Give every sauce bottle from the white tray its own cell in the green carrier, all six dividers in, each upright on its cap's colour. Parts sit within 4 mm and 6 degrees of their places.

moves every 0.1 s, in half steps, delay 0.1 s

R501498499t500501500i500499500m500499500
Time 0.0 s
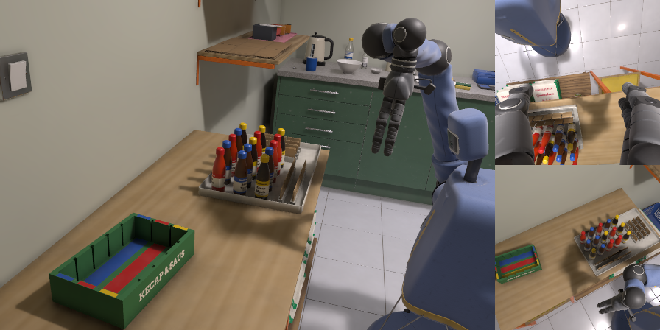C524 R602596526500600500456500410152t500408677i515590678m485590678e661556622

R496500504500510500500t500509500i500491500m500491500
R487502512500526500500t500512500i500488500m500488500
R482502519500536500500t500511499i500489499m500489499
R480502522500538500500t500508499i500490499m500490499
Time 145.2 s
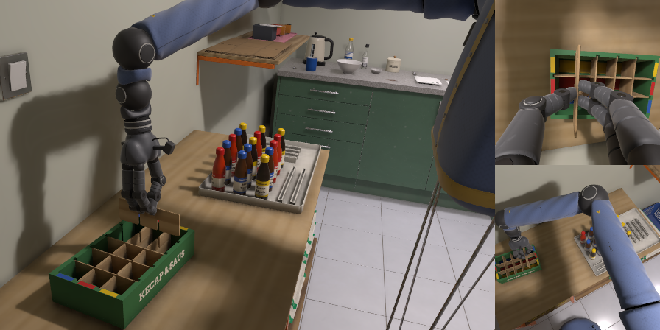C524 R452633480513598486460493409000t500489676i515509677m485509677e516507559

R500506497497498500500
R500508497497500500500
R503510497
hold
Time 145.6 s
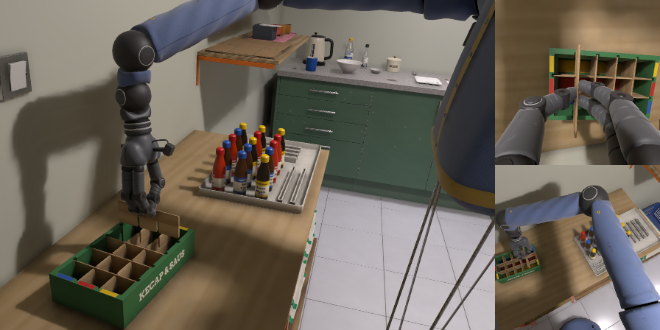C524 R451634480513598485461491409000t500489676i515509677m485509677e516508559

R503500497
hold
hold
R502506496
R502516496
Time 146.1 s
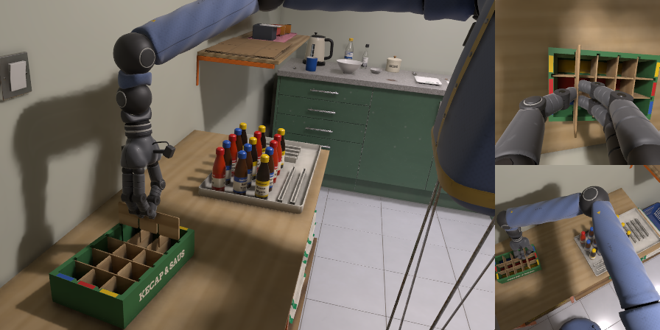C524 R452635480512598485461491409000t500489676i515509677m485509677e516509560

R503520497
R501518499
hold
R500500497
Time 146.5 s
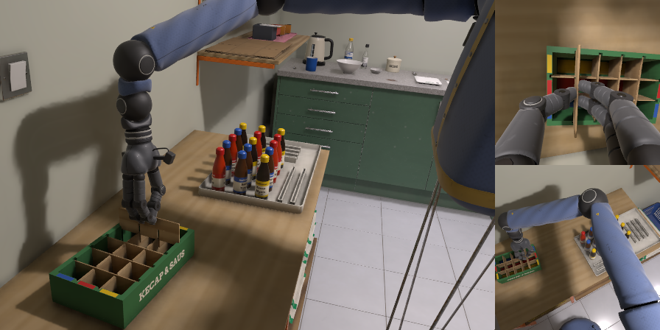C524 R452639480513598485461491409000t500489676i515509677m485509677e516512559

hold
hold
R503514497
R500530497
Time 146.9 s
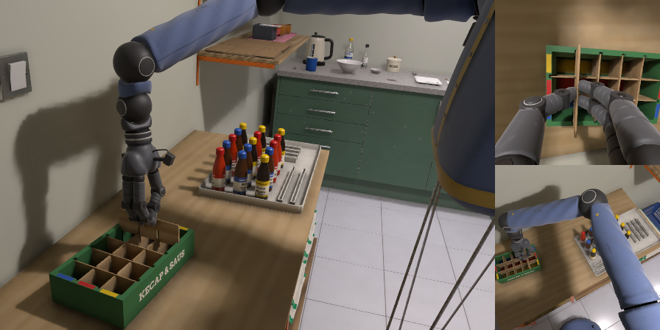C524 R452640480512598485461491409000t500489676i515509677m485509677e516512559

R500538497
R500536497
R503534497499500501500
R502530496t500519490i500484493m500483492e496520490
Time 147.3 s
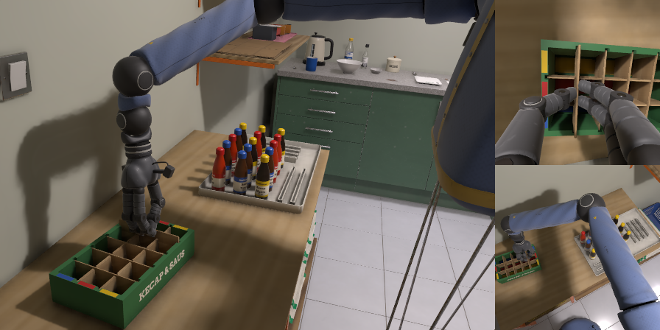C524 R452648480513598485461491409000t500489676i515509677m485509677e516517557

R502520496t500507497i500495498m500494498
R500506497t500499500i500501500m500501500
Rt500498500i500502500m500502500
Rt500498500i500503500m500503500
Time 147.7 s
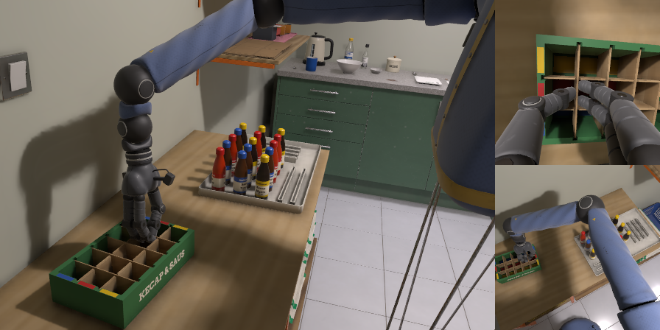C524 R451652480512598484461490409001t500487676i515510678m485510678e516519556

R503496497t500497500i500504500m500504500
hold
Rm500502500
Rt500501500
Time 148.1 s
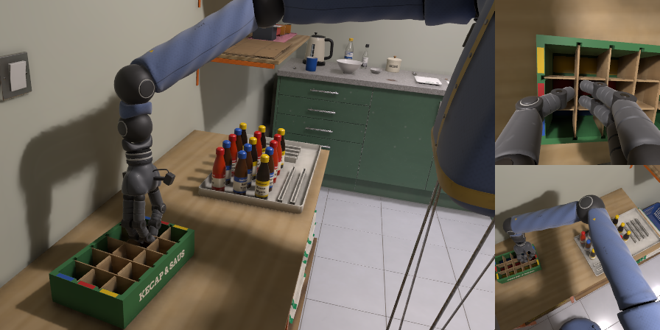C524 R452652480512598484461490409008t500484676i515514678m485514678e516519557

R500494497
R501474499
R506450503t500497500i500504500m500504500
R523438525501504501500t500489500i500511500m500511500
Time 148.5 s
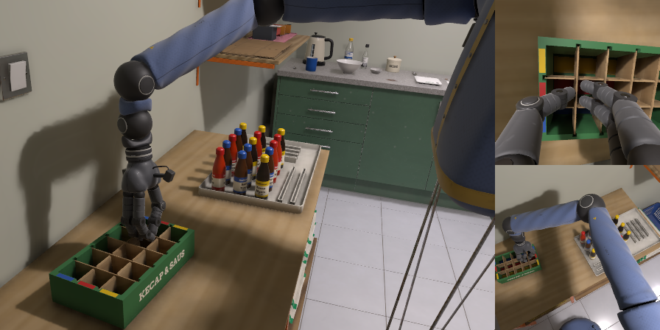C524 R452648480512598484461490409007t500485676i515514678m485514678e516518557

R543440548501508501500t500489500m500511500
R558450564503510503500e543470580
R564460574503510503500i500503500e549472583
R566464575503510503500e560474587
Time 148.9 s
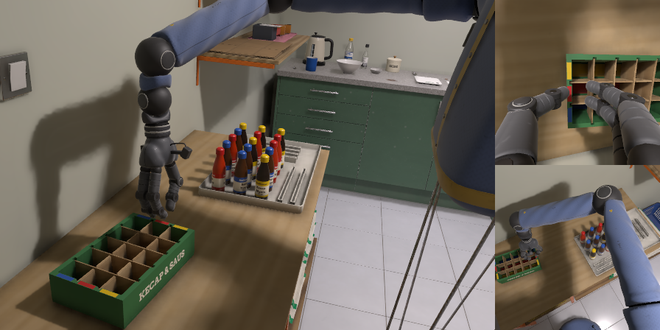C524 R461637491509598485456490411029t500474676i515525678m485525678e523510571

R566466575503512500500t500499500e564478582
R566466575503512500500e563482578
R566468575504510502500
R566468575503510503500
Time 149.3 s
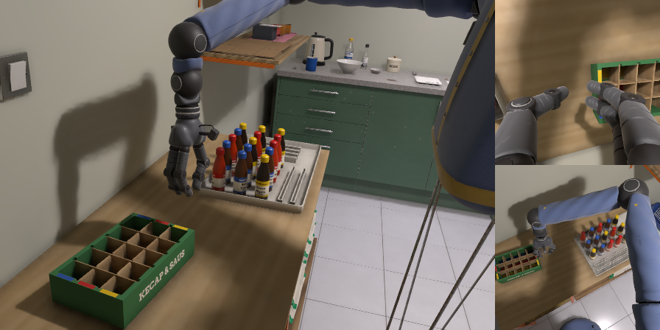C524 R475630508505599486448491415030t500473676i515525678m485526678e537505590

R569468575503510503500e579478574
R567474577504512502500e577478567
R567478577504512502500e583484567
R569482575503510503500e592494565
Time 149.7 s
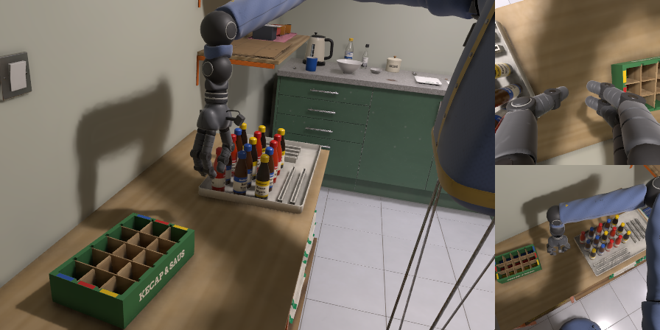C524 R490625525501599488441491419031t500473676i515525678m485526678e555500606

R567482577503510503500e595490562
R569488578504512502500e593494555
R569492578504512502500e598498554
R571498578504512502500e603502548
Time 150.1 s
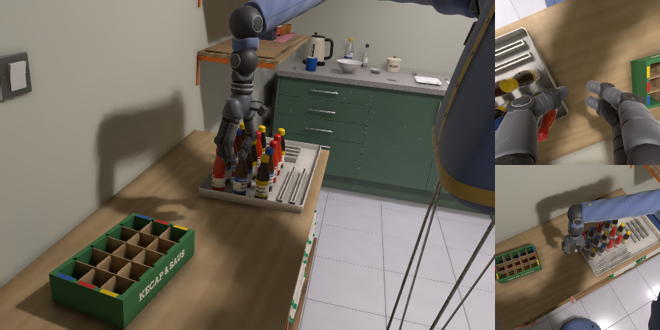C524 R505622542498599490435491425031t500473676i515525678m485526678e575498619

R571498578503512503500e609500545
R570500577503512503500e609504540
R564492574503510503500
R556498560504508502500
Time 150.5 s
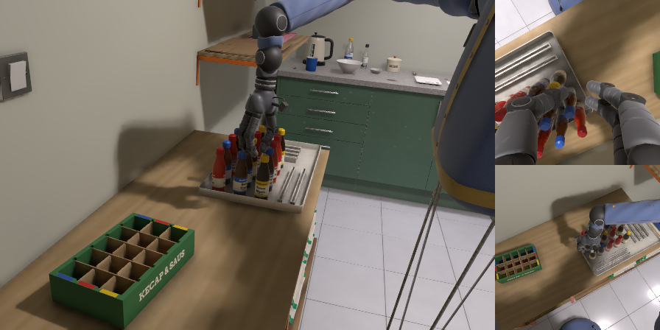C524 R519621560494600492429490430031t500473676i515525678m485526678e599498629

R540498542503506500500
R519498520
R506498506
hold
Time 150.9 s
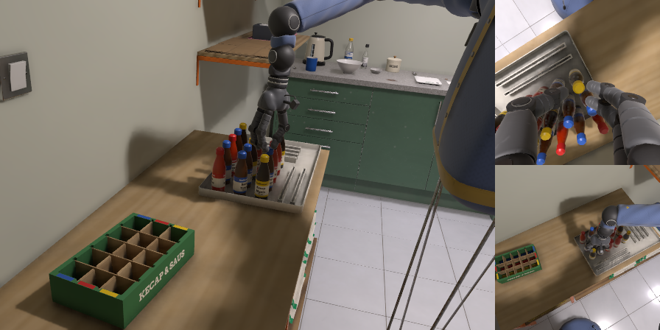C524 R527622568493600493426491433031t500473676i515525678m485526678e613498633

hold
R499510496501502501500
R497524497t500503500i500497500m500497500
R497530497503500500500t500504500i500496500m500496500
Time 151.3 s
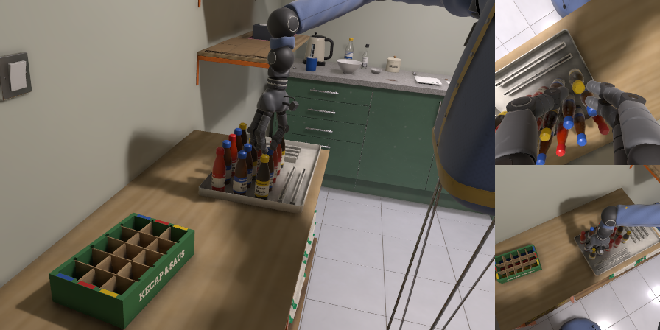C524 R526624568493600494426491433030t500473676i515525678m485526678e613499632

R497528497t500504500m500496500
R500522497t500504500i500496500m500496500
R503514497t500504500i500496500m500496500
R503506497t500504500i500496500m500496500
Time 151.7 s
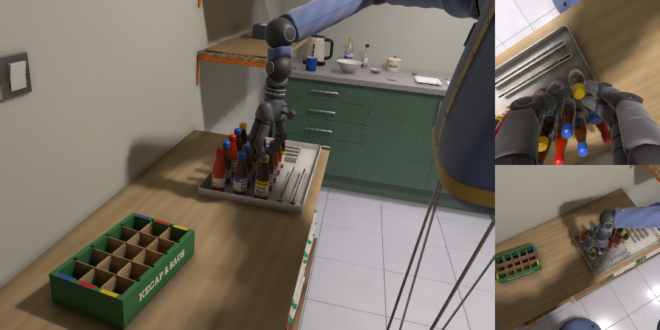C524 R526630568494600495426492433021t500478676i515521678m485521678e610502632

Rt500504500i500501500m500496500
Rt500504499i500497499m500497499
Rt500514494i500488496m500489496
Rt500518492i500484494m500485494
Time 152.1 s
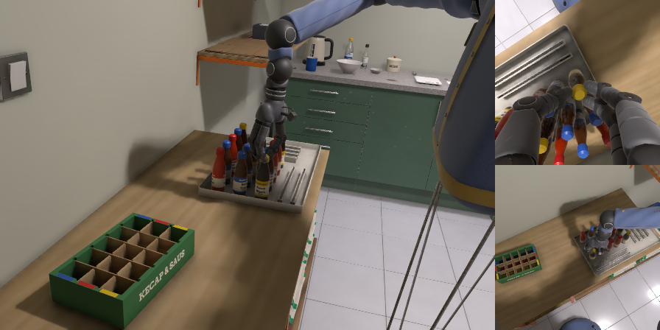C524 R526630568493600495426492433016t500481676i515519678m485519678e610503632

R500498497
R500494497t500518492i500484494m500485494
R500472497t500519492
R499446493m500485494
R488432473500498500500t500522490i500482493m500483493e489468497
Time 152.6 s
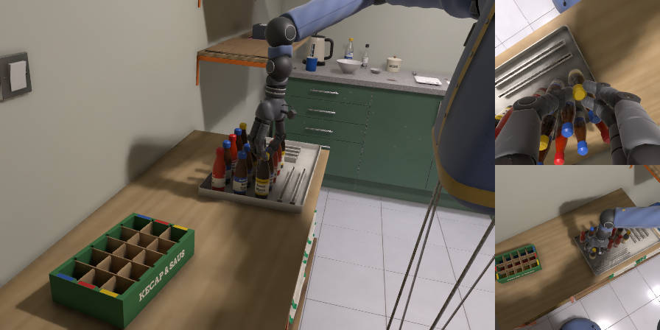C524 R525627568493600495426492433014t500482676i515518677m485518677e610502632

R475436447500494500500t500523489i500481492m500481492e461468490
R458454424500490500500t500526487i500479491m500479491e428476480
R447472407500488500500e406484471
R445482401500488500500e395488462
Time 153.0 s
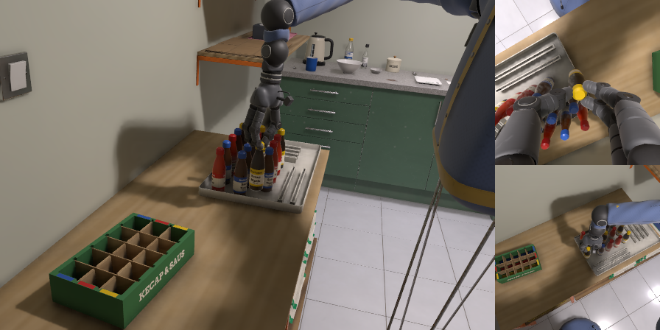C524 R519616556493600494430491429013t500482675i515518677m485517677e602496630

R446484402500490500500
R449482402500490500500
R449484402500488500500e407496451
R448482401499488501500e407492445
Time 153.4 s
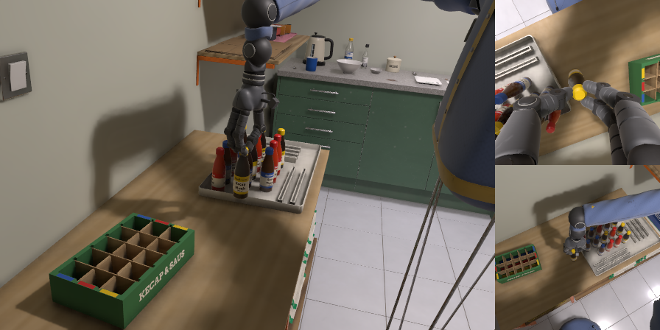C524 R507613536494600494436492424013t500482675i515518677m485517677e578494620

R448484401499490501500e411496441
R445482401499490501500e411496435
R449492402500490500500e414504433
R446486402499492501500e421498434
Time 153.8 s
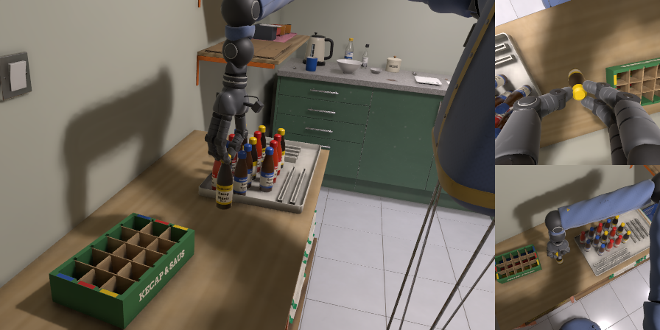C524 R494611515495600494442492419013t500482675i515518677m485517677e557492607

R448494401499492501500e423504427
R446492402499492501500e427504426
R449494402500492500500e429508422
R448492401499492501500e432506416
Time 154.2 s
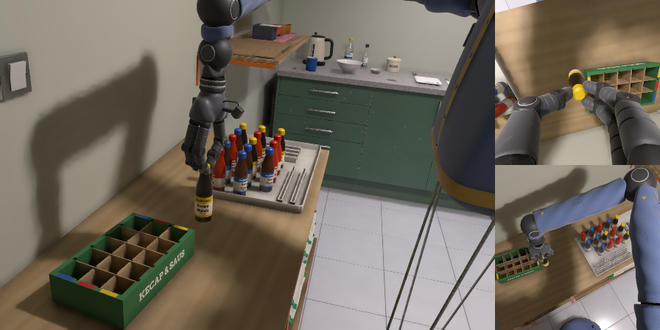C524 R482610494495600493447492416013t500482675i515518677m485517677e539491591

R449498400499492501500e436508415
R448496401500494503500e441506418
R448496401500494503500e444510415
R449496402499492501500e449506411
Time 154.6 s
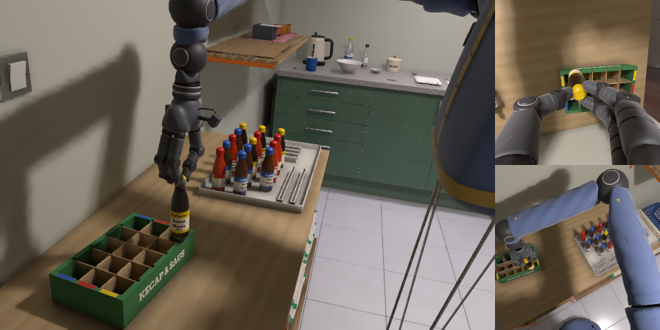C524 R470610473496600493452492413013t500482675i515518677m485517677e524492572

R446496402499492501500
R446494402500494503500
R449496402501494501500
R448496401500494500500e460504397
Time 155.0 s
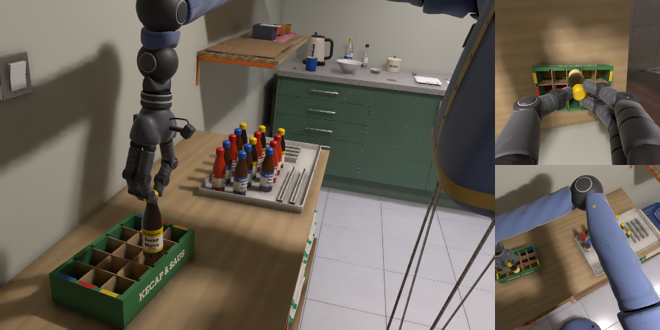C524 R458610453496600493456492410013t500482675i515518677m485517677e513493552

R449496405499494501500
R460496423500494503500
R472498444500496503500
R485496470
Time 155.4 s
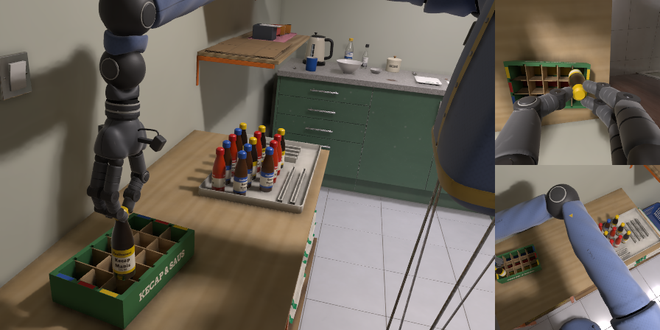C524 R447610435497600493461492408013t500482675i515518677m485517677e505494531

hold
hold
hold
hold
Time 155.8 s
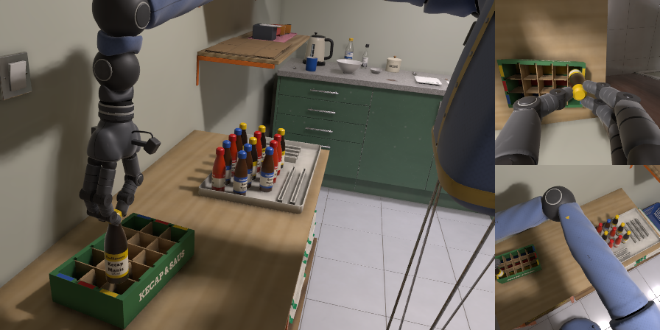C524 R446610433496600492461491408013t500482675i515518677m485517677e504494527

hold
R503512494
R503530494501498499500
R502548496
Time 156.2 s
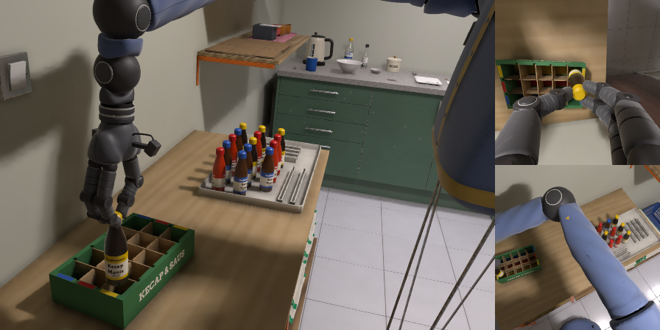C524 R446612432496600492461491408013t500482675i515518677m485517677e504495527

R502556496e495538489
R502558496e496534487
R501554499
R501538499
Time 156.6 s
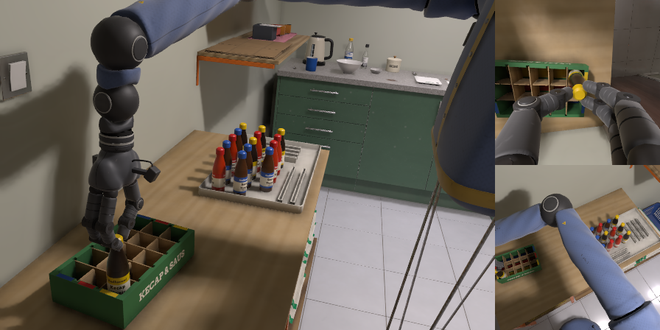C524 R446625432497600493461492408013t500482675i515518677m485517677e503502524

R504524499t500519492i500483494m500484494
R501510499t500507497i500494498m500495498
Rt500499500i500501500m500501500
R501504499t500498500i500502500m500502500
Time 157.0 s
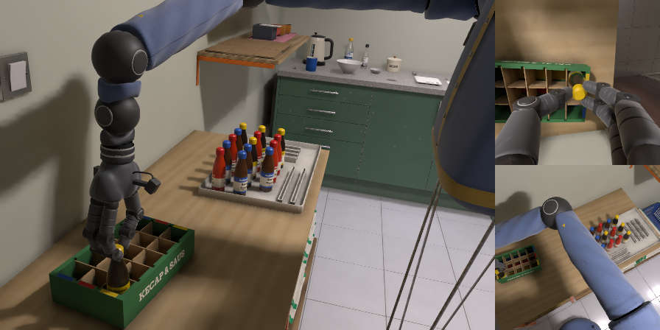C524 R446629432497600493461492408015t500481676i515519677m485518677e503506524

Rt500497500i500503500m500503500
Ri500503500m500503500
Rt500498500
R503492497t500499500
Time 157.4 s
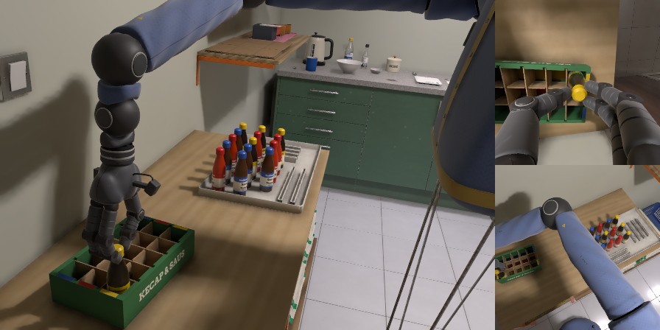C524 R446630432497600493461492408021t500478676i515522677m485521677e503506524

R503470497t500499500m500501500
R504450504t500496500i500503500m500503500
R513446529500504500500t500496501m500504501
R527454557500506500500e515470565
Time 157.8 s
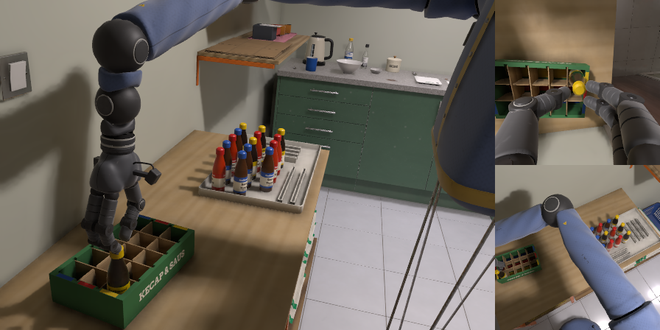C524 R447623433496600493461492408026t500475676i515524678m485524677e504503525

R536472582500508500500e523478586
R543490595500508500500t500499500e531494591
R545502597500508497500e534506597
R543500597500508497500e537500594
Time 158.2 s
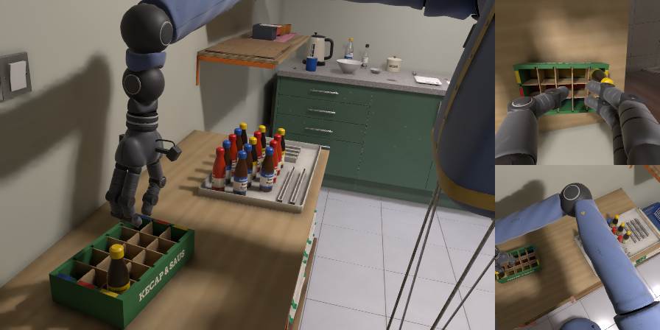C524 R455619451495600493456491411030t500473677i515526678m485526678e509498543

R541498596500508500500
R544506593501508499500
R543502595501508499500
R541500596501510499500e551496586
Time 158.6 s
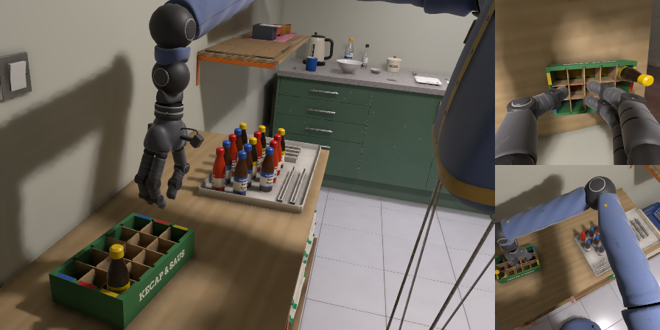C524 R464619473495600493450491414030t500473676i515526678m485526678e518498563

R544500596499510499500e557494584
R544500596500508500500
R543500597501508499500
R541500596501508499500
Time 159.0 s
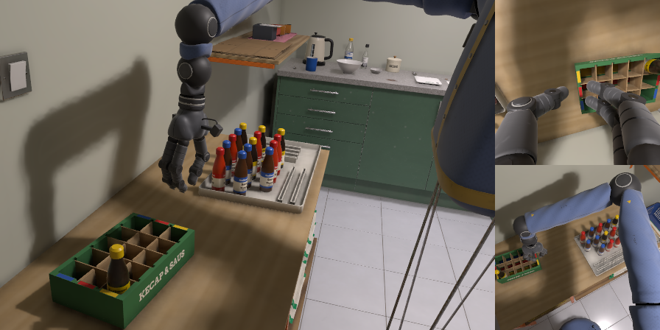C524 R473620494494600493445491417030t500473676i515526678m485526678e531497582

R543500595501508499500e569496575
R543500595500508500500e572494570
R543500595500510500500e576500569
R545504597501510499500e579506566
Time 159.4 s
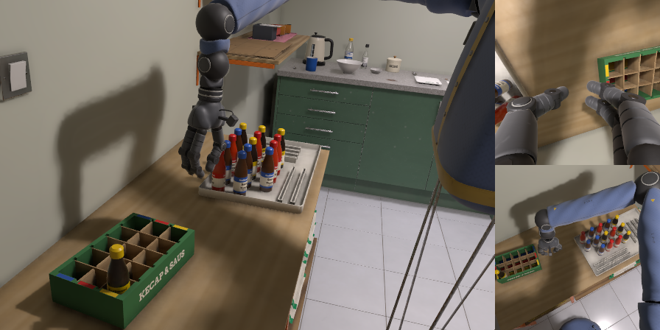C524 R482620515494600493440491421030t500473676i515526678m485526678e546496599

R543500597501508499500e580500564
R543498595499508499500e583500559
R543496595500508500500e586500556
R546504595501508499500e585504552
